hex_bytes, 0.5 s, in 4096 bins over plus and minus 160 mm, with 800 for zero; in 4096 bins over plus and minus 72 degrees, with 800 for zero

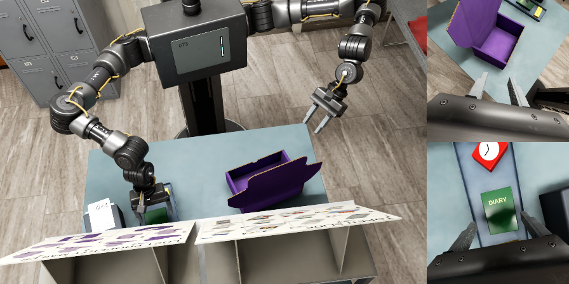R -299 1218 526, 7 96 -26, -97 0 -26, 95. L 247 1098 782, -51 76 -39, -61 -1 79, 45. Base. Camera 1279, -7 83 55, 100 8 0

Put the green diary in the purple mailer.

80480F9ED7FE80681023280080080080080080097A800800800
